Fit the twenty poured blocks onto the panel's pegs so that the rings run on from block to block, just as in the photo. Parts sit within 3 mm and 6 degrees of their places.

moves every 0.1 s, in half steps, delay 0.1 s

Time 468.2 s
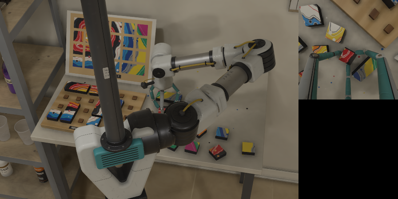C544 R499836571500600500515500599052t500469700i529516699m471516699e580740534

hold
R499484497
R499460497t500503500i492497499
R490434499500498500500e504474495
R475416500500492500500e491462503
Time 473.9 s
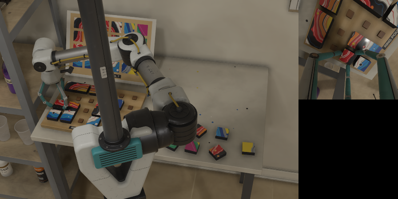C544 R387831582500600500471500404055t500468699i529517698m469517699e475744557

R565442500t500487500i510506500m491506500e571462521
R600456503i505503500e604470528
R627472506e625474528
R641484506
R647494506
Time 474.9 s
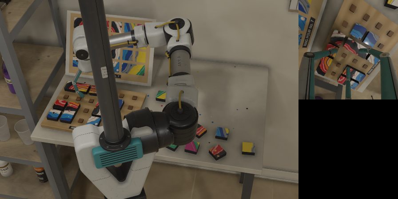C544 R429820584499600501471501404081t500453699i541524699m459523699e518734563

R649498507e632498470
R649498507499502497500
R647498506
R648498504
R648498504
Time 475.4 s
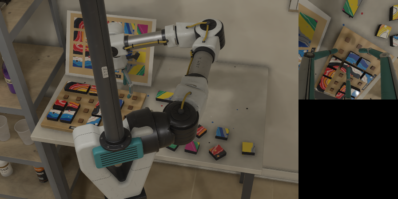C544 R458820586500600501470500405081t500453699i541524699m459523699e544734557

R648498504e620510436
R647500506e613510432
R647502506e606510427
R637510505e598516427
R621522504e580522436
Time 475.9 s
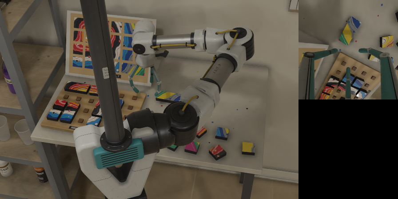C544 R489821588500600500470500405081t500453699i541524699m459523699e571736542

R590536500e555522453
R555546499
R525542500
R509528499
hold
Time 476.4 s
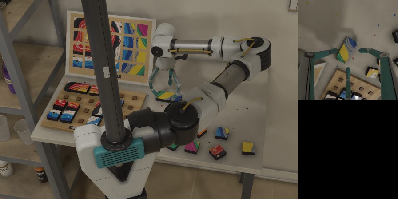C544 R504827588500600500470500405081t500453699i541524699m459523699e577739536

hold
hold
hold
R499516497500502500500
R500534500
R500544500
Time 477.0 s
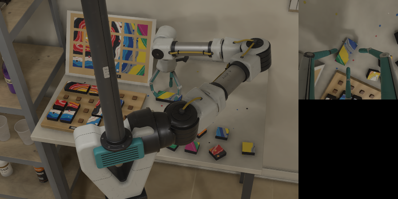C544 R504830588500600500470500405081t500453699i541524699m459523699e577741536

R500540500t500503500i498498500m502499500
Rt500508500i493496500m507496500
R499512497t500512500i490494500m510494500
Rt500501500i498499500m502499500
Rt500505499i494496499m506496499
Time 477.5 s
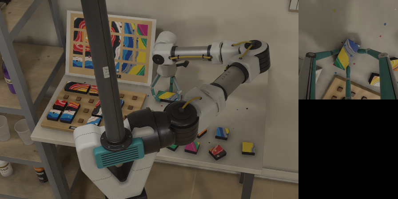C544 R504836589500600500469500405067t500461699i534520699m465520699e577743537

Rt500506499i493495499m507495499
R499494497t500508500i492495499m508495499
R499472497t500509499i494495499m506495499
R497444497500502500500
R485420489500514500500t500508499i498494500m502494500
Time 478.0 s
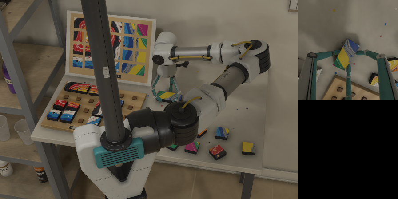C544 R504836589500600500469500405058t500462699i528519699m472519699e577743537

R470412477500530500500m502493499e501468498
R454426468500554500500e492470506
R444448460500574500500e483472513
R442468460500588500500i499493499m501494499
R444480460500594500500
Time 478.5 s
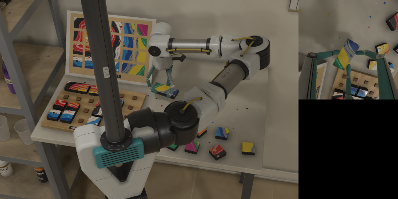C544 R498822584500600500444500417058t500461699i528518699m472518699e575737538

R445490461500596500500
R447494462500598500500
R447496462500598500500
R447496462499598502500i500494499m500494500e475494519
R447496464499598502500e475490519
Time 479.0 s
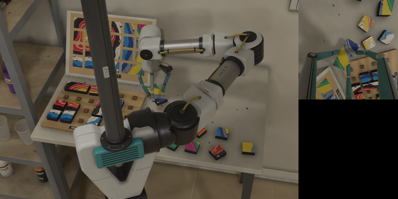C544 R488820578500600501408501461058t500461699i528517699m472518699e571736541

R447498464499598502500
R447498462498598499500
R447496464498598499500
R445496461500598500500
R445498461500598500500
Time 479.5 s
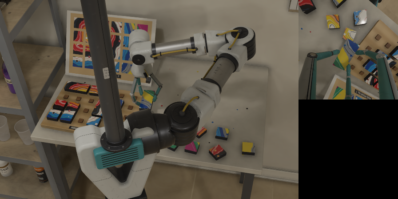C544 R477820571500600500405500531058t500461699i529517699m471518699e563734547

R447498462500598500500e466496520
R447498464499598502500e464494520
R447498464499598502500e462492519
R447498462499598502500e460492519
R447498462500598500500
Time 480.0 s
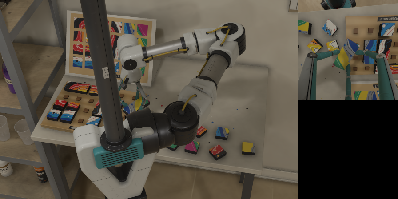C544 R467820564500600500443500582058t500461699i529517699m471518699e556733551

R447498462500598500500
R444500460500598500500
R438502457500596500500
R431508452500584500500
R428516449500568500500e431502526
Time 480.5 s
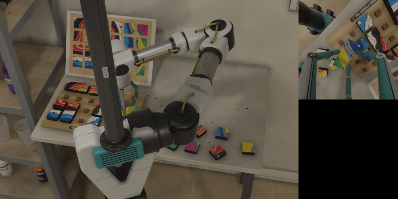C544 R458821558500600500498500600058t500461699i529517699m471518699e548732555

R442528460500544500500
R463536473
R482530486
hold
hold
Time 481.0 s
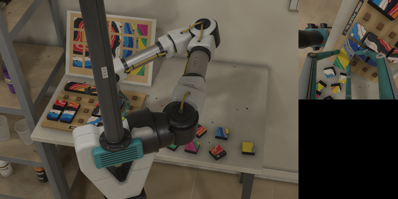C544 R448826551500600500528500596058t500461699i529517699m471518699e537734559

hold
hold
R501510498502500501500
R503520499
R503524499
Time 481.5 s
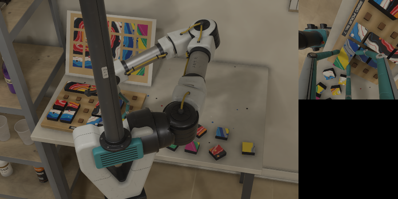C544 R448828551500600500529500596058t500461699i529517699m471518699e537735559

R501520498
R501514498
R499510497
R499506497
hold
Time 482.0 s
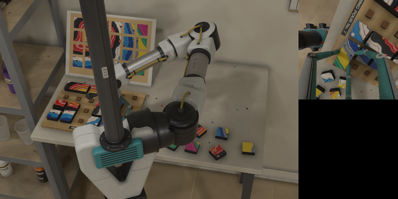C544 R448831551500600500529500596058t500461699i529517699m471518699e537737559

hold
hold
hold
Rt500505499i500497500m500497500
Rt500499500i499500500m500499500
Ri501500500m499500500
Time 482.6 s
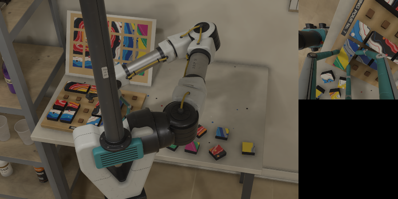C544 R448832551500600500529500596059t500460699i529517699m471518699e537738559

Rt500499500i502501500m498501500
Rt500498500i503501500m497501500
Rm497501500
Ri504502500
Rt500501500
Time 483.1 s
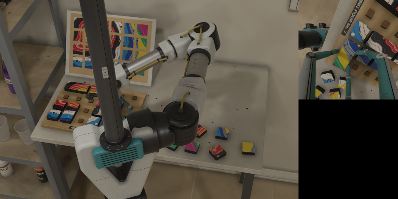C544 R449832551500600500529500596063t500457699i529518699m469519699e537738559

R498486499t500502500
R498464499i504502500
R511444504
R535436509t500501500
R568444518i501501501m497501500
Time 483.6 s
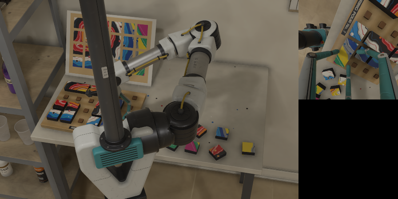C544 R449827552500600500529500596065t500459700i534520698m468519699e538736559

R602460529e610480452
R625476537
R639486537498498499500
R644494535
R648496530501496498500
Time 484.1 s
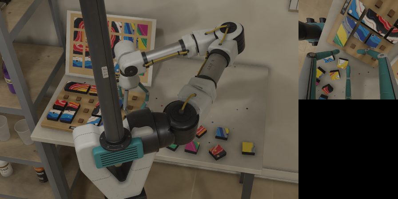C544 R470820558499600500528500596068t500460700i535520699m465520699e557732550

R649498521501496498500
R649496513501496498500
R649498507501496498500
R651498501501496498500
R651498495501496498500
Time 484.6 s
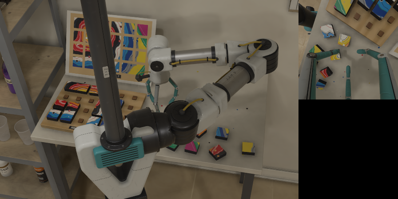C544 R499820562499600500526500597068t500460700i535520699m465520699e582737531

R652498491
R650498486501496498500
R651498482
R650498478501496498500e552538359
R651498476499496497500e543540363
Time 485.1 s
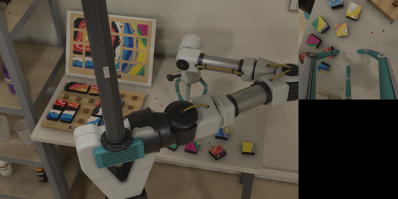C544 R531820560499600500523500597068t500460700i535520699m465520699e601745500

R651496476e532544370
R650496478499496497500
R649498477501496498500
R649500475501496498500
R649498475501496498500e505532403
